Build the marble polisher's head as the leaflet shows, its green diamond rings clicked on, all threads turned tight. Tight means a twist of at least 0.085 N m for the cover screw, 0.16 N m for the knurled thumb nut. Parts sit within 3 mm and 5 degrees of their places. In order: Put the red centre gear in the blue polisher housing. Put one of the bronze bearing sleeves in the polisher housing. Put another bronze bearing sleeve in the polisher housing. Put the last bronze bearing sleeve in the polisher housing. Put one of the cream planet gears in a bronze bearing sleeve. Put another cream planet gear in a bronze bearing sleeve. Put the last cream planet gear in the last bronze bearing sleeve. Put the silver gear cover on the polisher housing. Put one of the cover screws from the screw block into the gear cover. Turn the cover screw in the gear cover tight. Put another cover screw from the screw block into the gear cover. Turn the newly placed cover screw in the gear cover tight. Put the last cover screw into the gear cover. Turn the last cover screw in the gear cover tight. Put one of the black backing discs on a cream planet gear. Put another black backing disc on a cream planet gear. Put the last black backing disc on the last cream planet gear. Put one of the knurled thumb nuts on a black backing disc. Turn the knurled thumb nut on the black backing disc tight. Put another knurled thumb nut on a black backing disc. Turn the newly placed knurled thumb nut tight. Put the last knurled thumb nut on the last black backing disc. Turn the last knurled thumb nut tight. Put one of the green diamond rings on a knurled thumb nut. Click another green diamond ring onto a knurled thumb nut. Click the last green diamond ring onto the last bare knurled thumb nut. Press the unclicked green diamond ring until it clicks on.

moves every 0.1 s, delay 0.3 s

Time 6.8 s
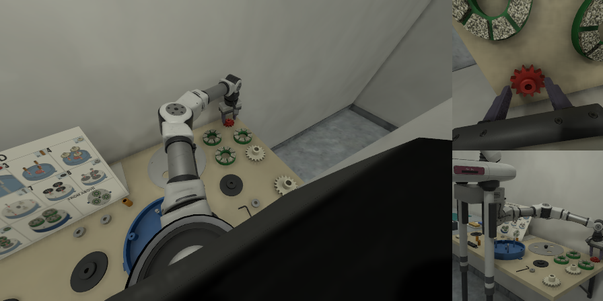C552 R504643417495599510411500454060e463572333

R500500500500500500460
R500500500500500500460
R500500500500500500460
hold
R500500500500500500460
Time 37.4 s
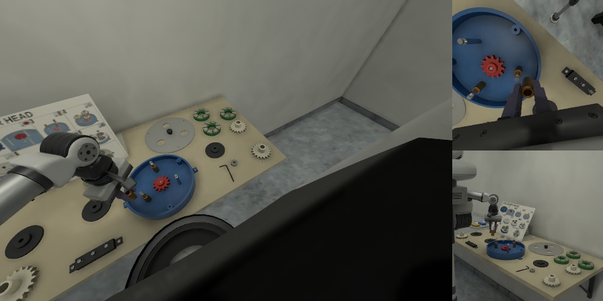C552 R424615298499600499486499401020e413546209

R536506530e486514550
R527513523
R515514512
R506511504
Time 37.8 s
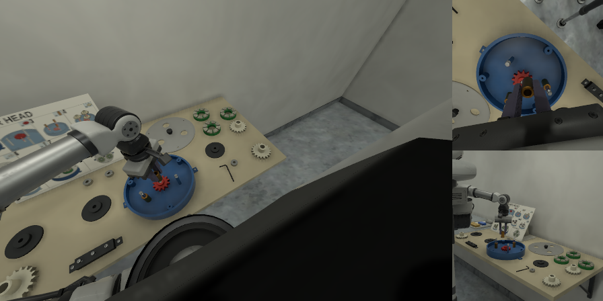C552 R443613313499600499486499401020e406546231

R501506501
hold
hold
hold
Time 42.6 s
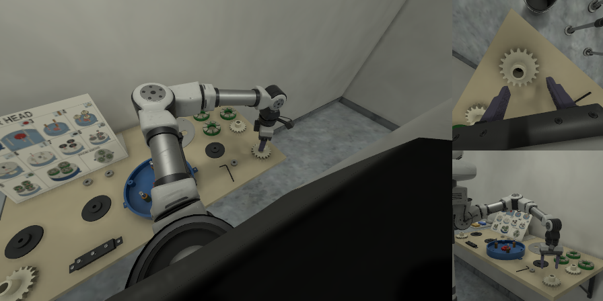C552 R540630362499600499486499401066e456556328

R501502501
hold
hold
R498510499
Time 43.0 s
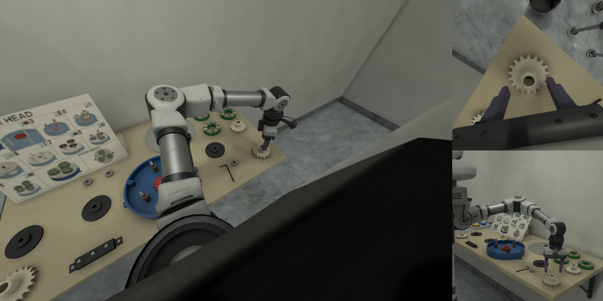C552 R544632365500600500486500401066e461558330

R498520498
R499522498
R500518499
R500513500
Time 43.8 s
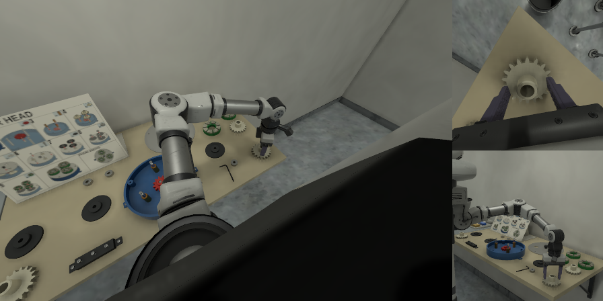C552 R543642364500600500486500401066e461563331

R500500500500500500460
R500500500500500500460
R500500500500500500460
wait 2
R500500500500500500460
R500500500500500500464
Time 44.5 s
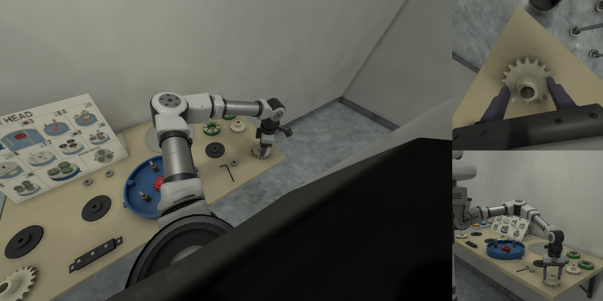C552 R543643364500600500486500401066e461563331

hold
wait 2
R497483499
R492466497
R479461491500501500500
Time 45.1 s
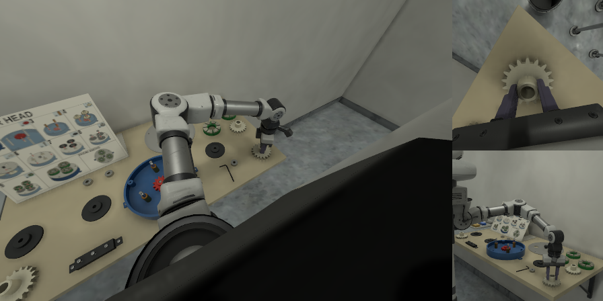C552 R543643364500600500486500401034e461563331

R466466483500502500500
R457475479500502500500
R453482477499502500500
R451488475499502500500
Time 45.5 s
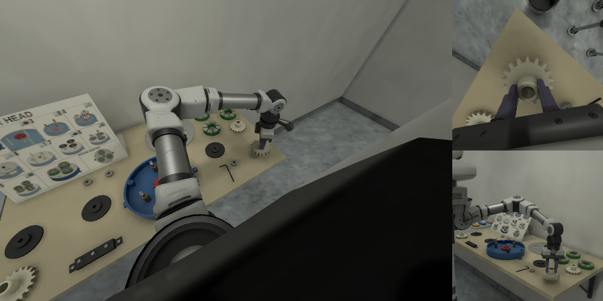C552 R539632362500600500486500401034e456557328

R450491475499502500500
R450492475500502500500
R450493475500502501500
R450493475500502501500
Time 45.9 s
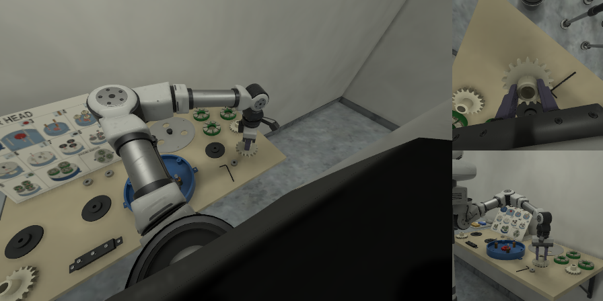C552 R520624353500600500483500401034e438551316

R451492476499502500500
R451492476499502500500
R451492476500502500500
R450492476500502500500
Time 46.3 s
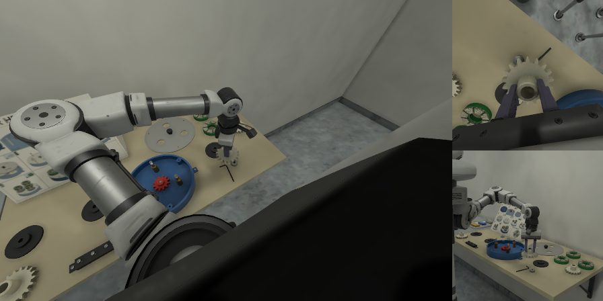C552 R498621343500600501480501402034e420548297

R450493475499502501500
R450494475499502501500
R452496476500502500500
R458499480500502500500
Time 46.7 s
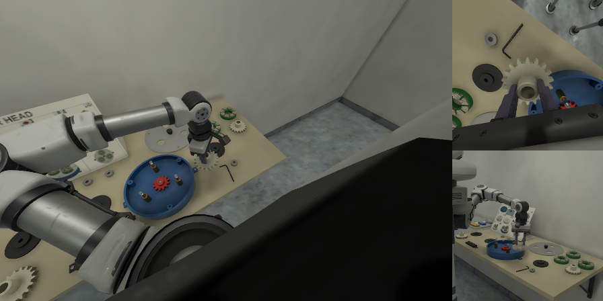C552 R477617332500600500477500403034e408548273

R466502483
R479505490
R490506495
R496505498
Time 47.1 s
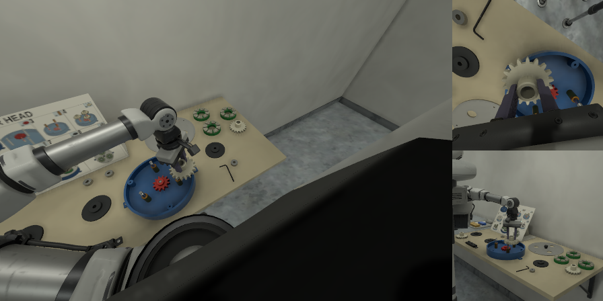C552 R457616323500600500474500403034e403551249

hold
hold
R501499501
hold
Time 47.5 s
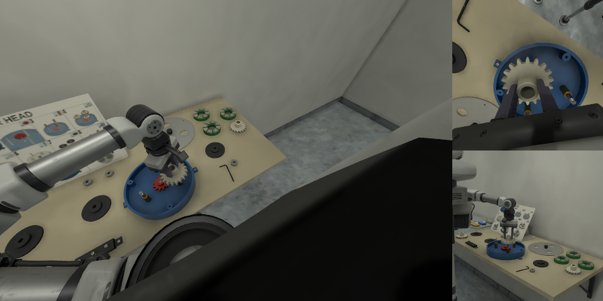C552 R451618319500600500473500404034e402553243

R501501500
R501504500
R501507500
R500509500
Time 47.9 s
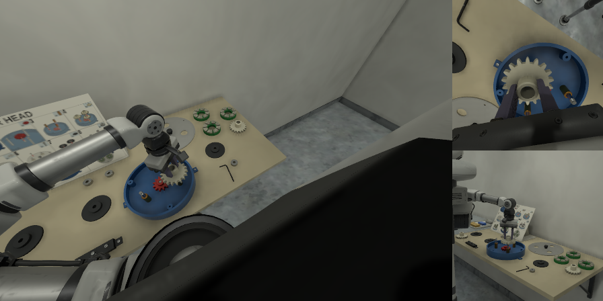C552 R451618320500600500474500404034e402553243

R500515500
R501520500
R501526500
R500529500500501500500
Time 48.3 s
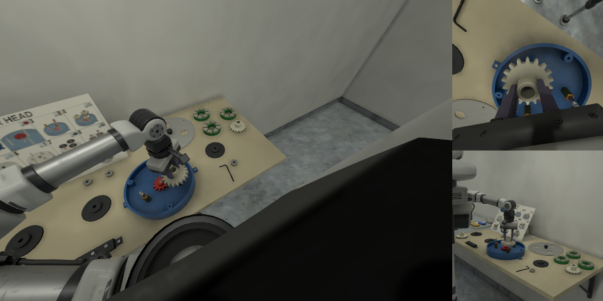C552 R451621320500600500474500404034e402554243

R500526500
R500519500
R500512500
R500508500
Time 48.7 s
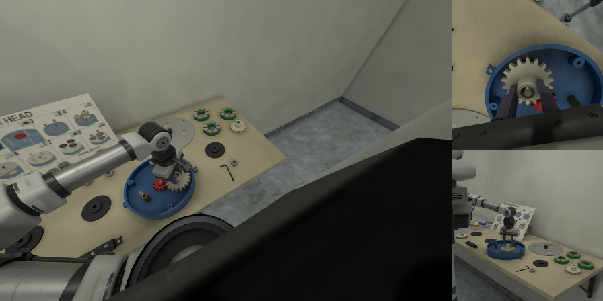C552 R451633320500600499473499404034e401559245

R500504500
hold
hold
R500500500500500500516
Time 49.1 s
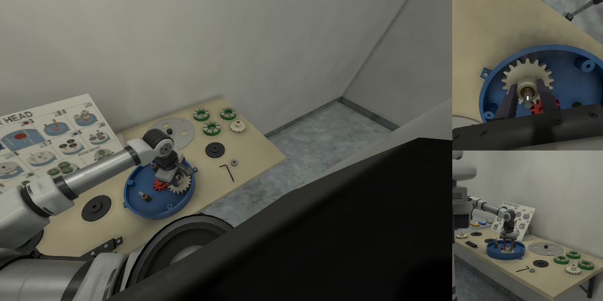C552 R451638320500600500473500404034e401562246

hold
hold
hold
hold
hold
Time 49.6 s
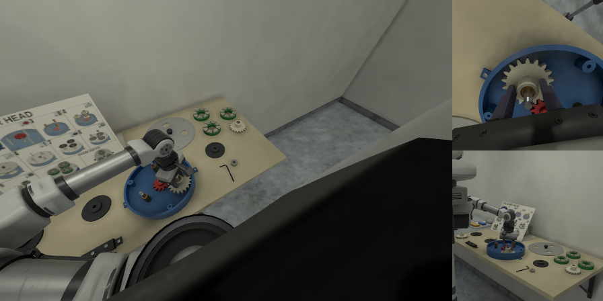C552 R451638320500600500473500404049e401562246

R500482500
R501464502
R507456510e503482508
R515458521500500500516
R523469533500501500500
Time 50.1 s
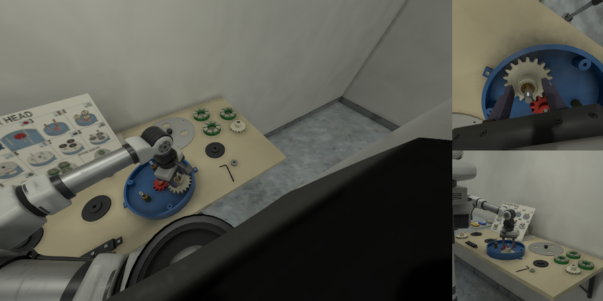C552 R451633320500600500473500404050e401561246

R529483541
R532495545500502500500
R533502545
R533506545500501500500
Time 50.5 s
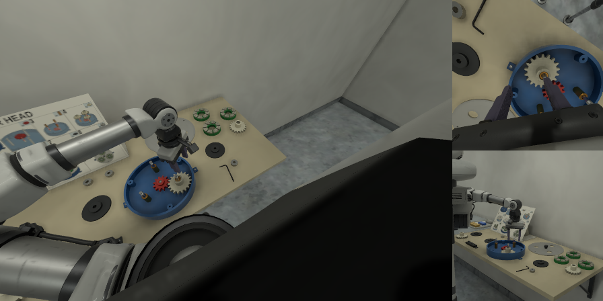C552 R459618330500600500472500404064e403553255

R533507545500501500500
R533507546501502500500
R532507546501502500500
R532508545
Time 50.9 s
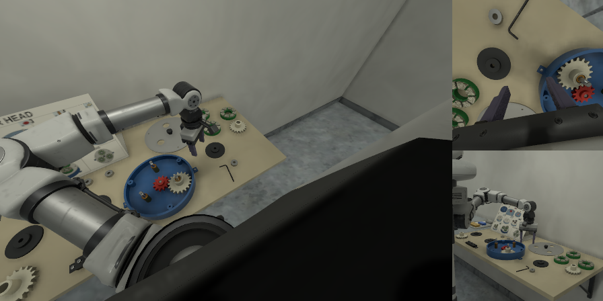C552 R473619349500600499470499405066e409553281

R533508545501501500500
R533508546501502500500
R532507546
R531507546500501500500
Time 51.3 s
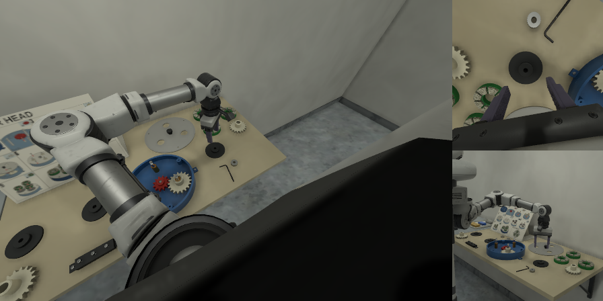C552 R487622368500600499468499405066e422555302

R532508546500502500500
R532509546
R531510544501501500500
R526512538501501500500
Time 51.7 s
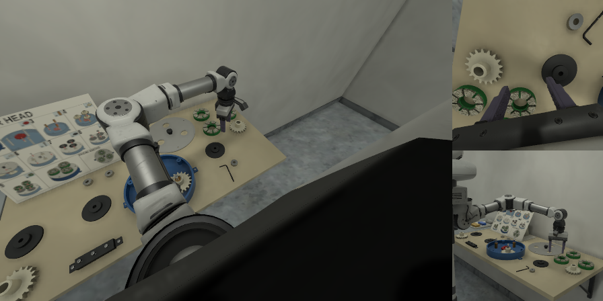C552 R501625388500600499466499406066e438559319

R520513530
R512513519501501500500
R505510510
hold
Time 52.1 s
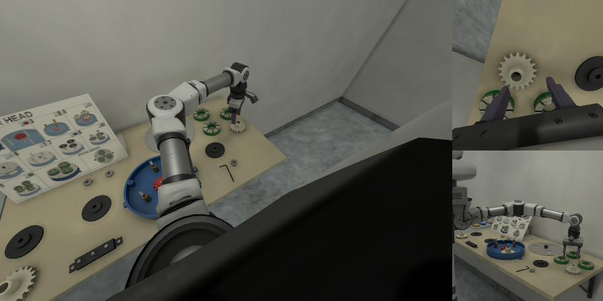C552 R514629405500600499464499407066e459565331

R500502501
hold
hold
R501510499
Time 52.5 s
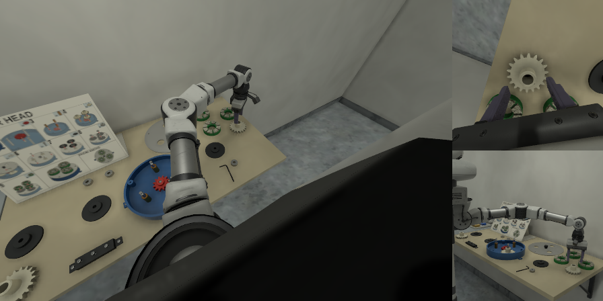C552 R516632409500600499464499407066e466568333

R502520498
R501522499
R500518500
R500513500
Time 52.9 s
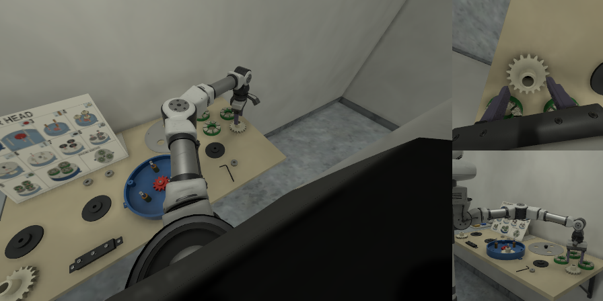C552 R517635408500600500464500407066e466569334

R500509500
hold
hold
R500500500500500500460
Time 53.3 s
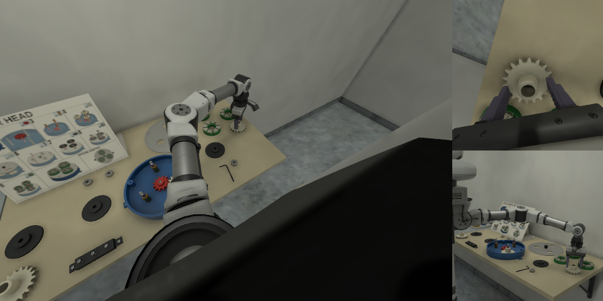C552 R517642408500600500464500407066e467573334

R500500500500500500460
R500500500500500500460
R500500499500500500460
R500500499500500500460
R500500500500500500465
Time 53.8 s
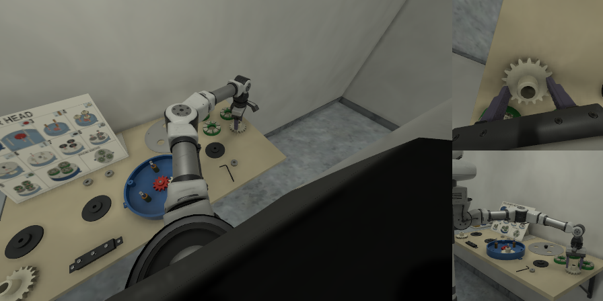C552 R517643408500600500464500407062e467573334

hold
hold
R499483499
R497466498
R488455492
